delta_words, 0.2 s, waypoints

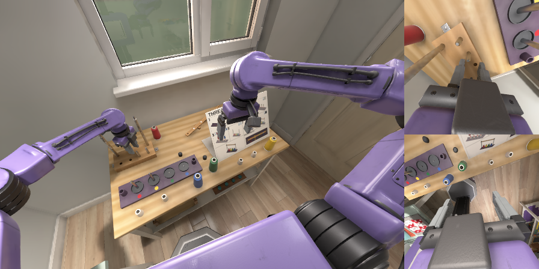R 112 353 317, 0 100 0, 95 0 31, 94. L -354 572 399, 1 100 0, -20 0 -98, 32. Base. Camera 698, 0 76 65, 100 0 0

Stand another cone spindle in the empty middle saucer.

R right 0 L left 2 down 5 away 10 ccw 8 B500500500
